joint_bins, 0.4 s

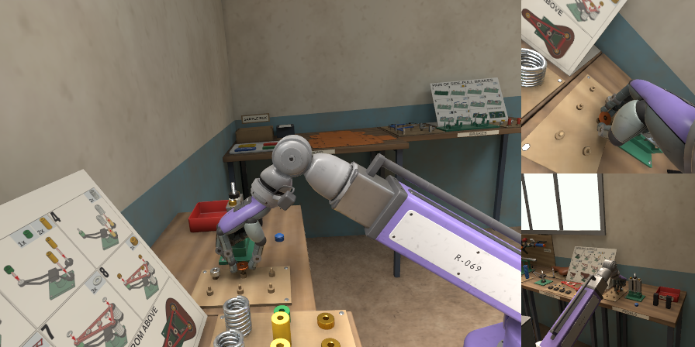R joints 24 123 51 4 -87 -6, 567 -197 855, 0 0 -100, 96 -29 0, 19, tips 15 28 122, 23 62 123, 6 63 123, -8 29 64, -17 31 57. Torso joints 263. Base. Camera 632 365 1181, -20 -94 -26, -97 23 -9

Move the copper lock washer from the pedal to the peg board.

128 127 127 128 129 128 12 128 128 128 128 127 128 128 128 128 128 128 128 128 128 128 128 128 128 128
